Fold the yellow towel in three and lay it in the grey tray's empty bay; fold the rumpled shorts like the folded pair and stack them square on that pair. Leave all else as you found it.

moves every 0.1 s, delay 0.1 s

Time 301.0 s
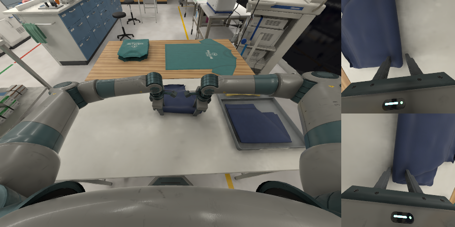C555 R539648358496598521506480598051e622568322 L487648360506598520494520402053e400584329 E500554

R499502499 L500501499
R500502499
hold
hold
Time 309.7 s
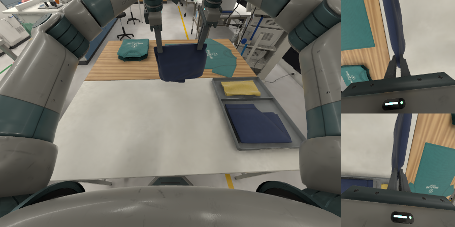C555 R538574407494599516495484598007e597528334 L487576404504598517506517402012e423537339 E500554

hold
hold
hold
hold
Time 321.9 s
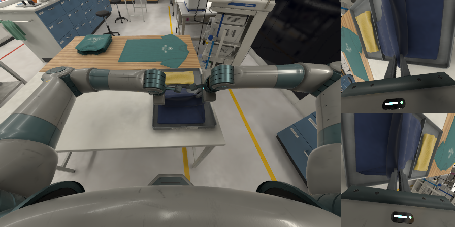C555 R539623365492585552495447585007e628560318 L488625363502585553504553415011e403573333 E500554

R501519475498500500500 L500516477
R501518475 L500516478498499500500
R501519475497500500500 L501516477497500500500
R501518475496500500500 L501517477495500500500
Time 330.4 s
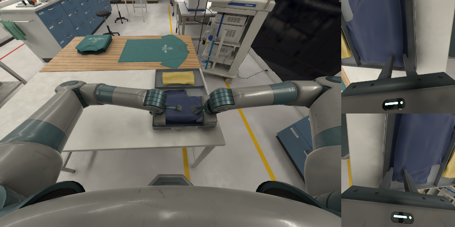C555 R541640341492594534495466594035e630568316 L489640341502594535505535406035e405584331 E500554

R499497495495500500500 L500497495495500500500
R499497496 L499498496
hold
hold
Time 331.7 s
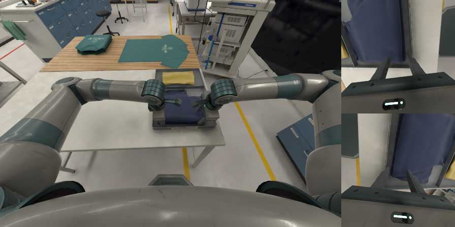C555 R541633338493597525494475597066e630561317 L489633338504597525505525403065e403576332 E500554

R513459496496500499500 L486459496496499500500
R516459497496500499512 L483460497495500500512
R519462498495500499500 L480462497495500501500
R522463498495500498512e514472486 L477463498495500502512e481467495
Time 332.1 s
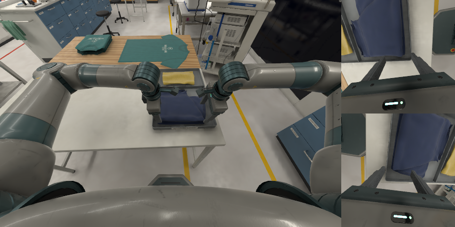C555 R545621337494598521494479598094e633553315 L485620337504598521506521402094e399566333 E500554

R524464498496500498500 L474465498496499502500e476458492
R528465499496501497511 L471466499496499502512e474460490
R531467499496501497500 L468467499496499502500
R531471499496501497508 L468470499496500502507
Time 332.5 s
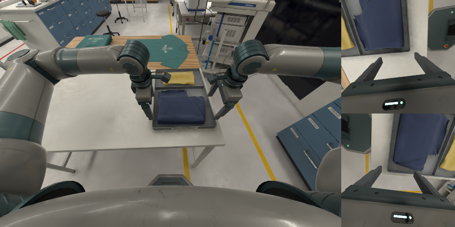C555 R553609337496599515494484599117e638545309 L477609337502599516506516401118e391554330 E500554

R529475500497500498500 L470475500496500502500
R523481500497500498503 L475481500497500502503
R518486500 L481487499
R511491499 L488491499499500501500
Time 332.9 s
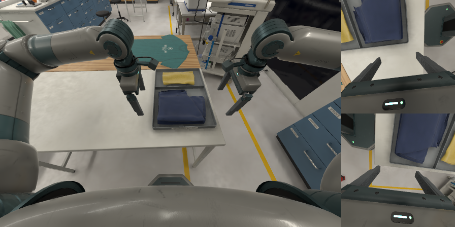C555 R563600337499599511494489599128e644541303 L467600337501599512506511401128e383547326 E500554

R506495499
R502498499
hold
hold
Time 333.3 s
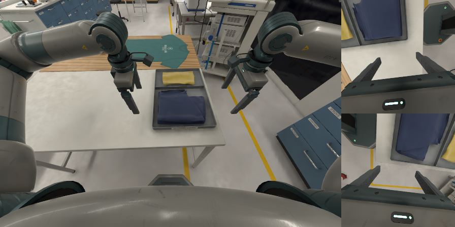C555 R566598337500599510494490599128e645540301 L464597337500599511506511401128e381546324 E500554

hold
hold
hold
hold
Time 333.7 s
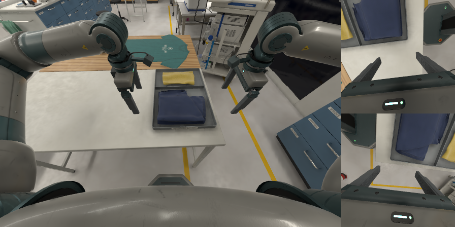C555 R566598338500599510494490599128e645540301 L464597337500599511506511401128e381546324 E500554

hold
hold
hold
hold
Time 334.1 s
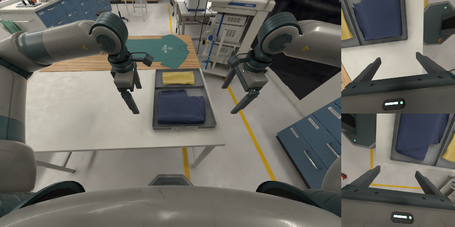C555 R566598338500599510494490599128e645540301 L464597337500599511506511401128e381546324 E500554

done
